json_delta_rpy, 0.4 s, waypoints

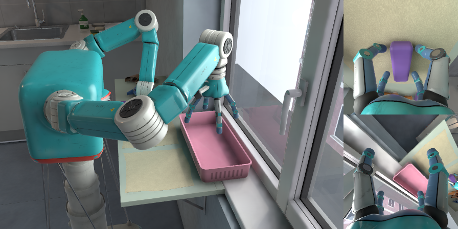R 458 -354 337, 0 0 -100, 0 100 0, 126, tips 0 -73 123, 72 0 123, 0 72 123, -72 0 123. L 304 154 23, -2 14 -99, -70 -71 -9, 80, tips 0 47 123, 46 0 123, 0 -47 123, -47 0 123. Base. Camera 214 -1121 768, 14 87 -47, 99 -17 -1

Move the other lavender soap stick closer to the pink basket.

{"right": {"position": {"x": 0.0, "y": 0.1, "z": 0.0}, "rotation": {"roll": 0.0, "pitch": -0.1, "yaw": 0.0}}, "left": {"position": {"x": -0.4, "y": 3.2, "z": 50.8}, "rotation": {"roll": -0.7, "pitch": -0.2, "yaw": -0.5}, "thumb": {"thumb_x": 0.0, "thumb_y": 0.3, "thumb_z": -0.1}, "index": {"index_x": 0.5, "index_y": 0.0, "index_z": 0.0}, "middle": {"middle_x": 0.0, "middle_y": -0.5, "middle_z": 0.0}, "ring": {"ring_x": -0.5, "ring_y": 0.0, "ring_z": 0.0}}}
